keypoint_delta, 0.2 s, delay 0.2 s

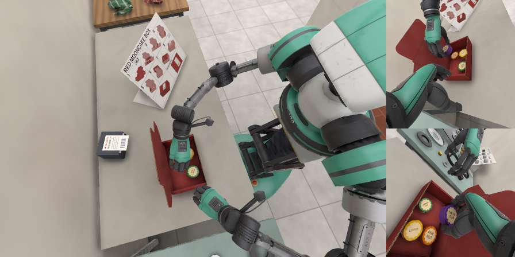R -73 719 183, -24 97 -3, 11 0 -99, 50, tips 17 17 124, 20 83 126, 4 82 125, -13 76 122, -28 78 110. L 46 704 26, -2 100 0, 72 2 -69, 80, tips 15 1 125, 21 -95 125, 4 -94 125, -12 -95 122, -27 -96 107. Base. Camera 1639, -3 91 41, 100 3 0

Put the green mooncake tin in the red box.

R499515466487497479494498510t499518496i499490499m501490497r500500500l500500500 L520495467507500514497500488t500500500i500500500m500500500r500500500l500500500 B500500500
